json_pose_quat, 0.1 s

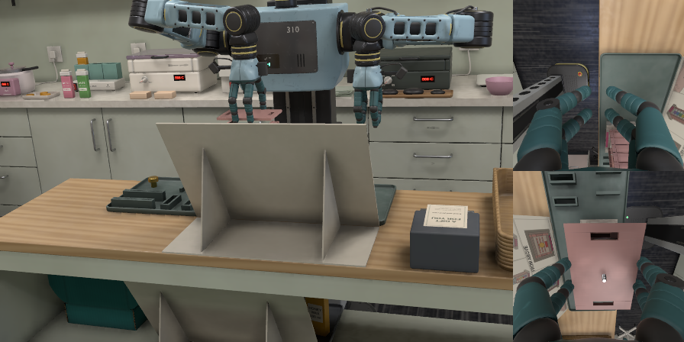R 426 -3 212, 0 0 -100, -100 0 0, 85, tips 18 -43 130, 19 58 131, -19 58 131, -19 -43 131. L 334 271 176, 0 0 -100, 100 0 0, 19, tips 19 18 131, 19 -18 131, -19 -17 131, -19 17 131. Base. Camera 1896 513 555, -90 -31 -30, -30 95 -7
{"right": {"position": [0.426, -0.003, 0.212], "rotation": [0.001, 0.705, -0.709, 0.000], "gripper": 0.085, "thumb": [0.018, -0.043, 0.130], "index": [0.019, 0.058, 0.131], "middle": [-0.019, 0.058, 0.131], "ring": [-0.019, -0.043, 0.131]}, "left": {"position": [0.334, 0.271, 0.176], "rotation": [0.001, -0.708, -0.706, -0.001], "gripper": 0.019, "thumb": [0.019, 0.018, 0.131], "index": [0.019, -0.018, 0.131], "middle": [-0.019, -0.017, 0.131], "ring": [-0.019, 0.017, 0.131]}, "base": [0.000, 0.000, 0.000]}

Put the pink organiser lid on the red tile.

{"right": {"position": [0.427, -0.001, 0.211], "rotation": [-0.003, 0.706, -0.709, -0.001], "gripper": 0.070, "thumb": [0.018, -0.008, 0.122], "index": [0.019, -0.001, 0.123], "middle": [-0.019, 0.000, 0.124], "ring": [-0.019, 0.009, 0.113]}, "left": {"position": [0.334, 0.270, 0.176], "gripper": 0.020}}
